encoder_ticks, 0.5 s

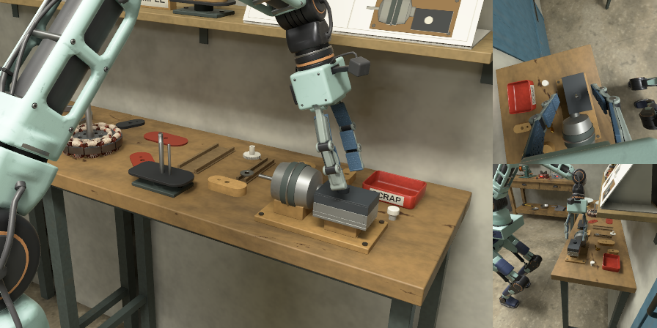R joints 8 35 0 77 -23 66 90, 604 -174 127, 2 -36 -93, -100 -4 -1, 76. Torso joints 217. Base. Camera -235 -473 511, 79 47 -40, 52 -86 2
2134,2447,2052,2920,1787,2798,3069,76,217,0,0,2048

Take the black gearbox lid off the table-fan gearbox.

2133,2457,2050,2917,1791,2803,3076,76,217,0,0,2048
